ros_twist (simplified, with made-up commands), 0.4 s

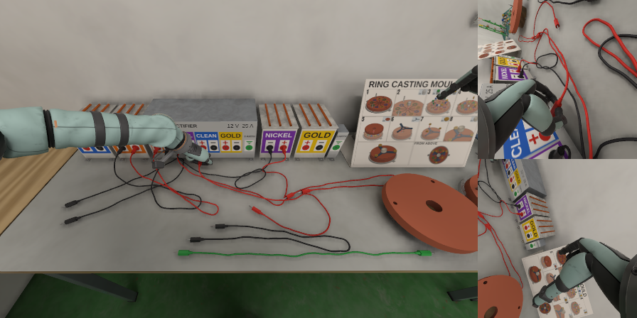R 470 -410 343, 11 -27 -96, 93 36 0, 61, tips 13 -11 103, 13 89 104, 5 37 63. L 609 134 50, 39 19 -90, 0 98 21, 0, tips 15 -32 88, 15 -51 91, 5 -38 52. Base. Head 0 34. Camera 183 -1 508, 70 0 -72, 0 -100 0

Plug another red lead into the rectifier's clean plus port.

right_twist: {linear: {x: 0.001, y: 0.000, z: 0.000}, angular: {x: 0.00, y: 0.00, z: 0.00}}
right_gripper: {position: 0.060}
right_thumb: {thumb_x: 0.000, thumb_y: 0.000, thumb_z: 0.000}
right_index: {index_x: 0.000, index_y: 0.000, index_z: 0.000}
right_middle: {middle_x: 0.000, middle_y: 0.000, middle_z: 0.000}
left_twist: {linear: {x: 0.076, y: 0.005, z: -0.011}, angular: {x: 0.00, y: 0.14, z: 0.05}}
left_gripper: {position: 0.000}
left_thumb: {thumb_x: 0.003, thumb_y: -0.020, thumb_z: -0.015}
left_index: {index_x: 0.004, index_y: 0.019, index_z: -0.016}
left_middle: {middle_x: 0.003, middle_y: 0.000, middle_z: 0.002}
cmd_vel: {linear: {x: 0.000, y: 0.000}, angular: {z: 0.000}}
head: {pan: 0.00, tilt: 0.00}
